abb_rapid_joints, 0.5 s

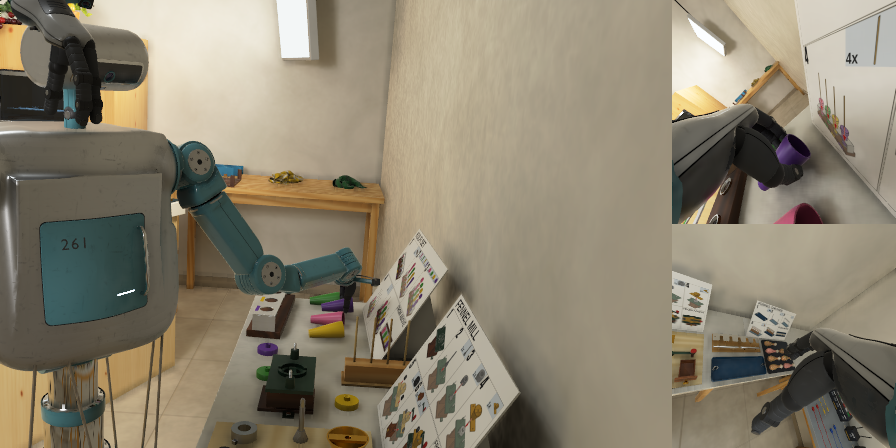R joints 122 32 -60 90 82 -115 54, 438 -177 611, 0 0 -100, 100 0 0, 96, tips 15 -12 123, 21 106 124, 4 106 125. L joints 21 24 89 68 -58 -59 56, 33 786 43, -18 18 -97, 69 -68 -25, 36, tips 15 -21 124, 21 -73 125, 4 -71 125. Torso joints 429. Base. Camera 1221 -502 662, -68 70 -21, 70 71 7
T_ROB_R: MoveAbsJ [121.5,32.4,-60.1,90.0,82.4,-115.3,54.1], vmax, fine, tool0;
T_ROB_R: g_MoveTo 96.0;
T_ROB_R: Set_thumb [15.0,-12.0,123.1];
T_ROB_R: Set_index [21.2,105.6,124.3];
T_ROB_R: Set_middle [4.0,106.3,125.3];
T_ROB_L: MoveAbsJ [20.8,24.2,89.0,68.4,-58.2,-58.8,56.4], vmax, fine, tool0;
T_ROB_L: g_MoveTo 35.9;
T_ROB_L: Set_thumb [15.3,-21.0,123.9];
T_ROB_L: Set_index [20.6,-73.0,124.9];
T_ROB_L: Set_middle [3.8,-70.8,124.6];
Set_torso [429.2];
Set_base [0.0,0.0,0.0];

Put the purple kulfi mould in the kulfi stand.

T_ROB_R: MoveAbsJ [121.5,32.4,-60.1,90.2,82.4,-115.3,54.2], vmax, fine, tool0;
T_ROB_L: MoveAbsJ [23.3,15.6,91.1,98.8,-38.8,-67.7,34.9], vmax, fine, tool0;
T_ROB_L: g_MoveTo 21.4;
T_ROB_L: Set_thumb [16.4,-39.0,120.1];
T_ROB_L: Set_index [20.2,-60.6,122.0];
T_ROB_L: Set_middle [4.3,-64.3,123.0];
Set_base [-0.1,0.1,0.0];
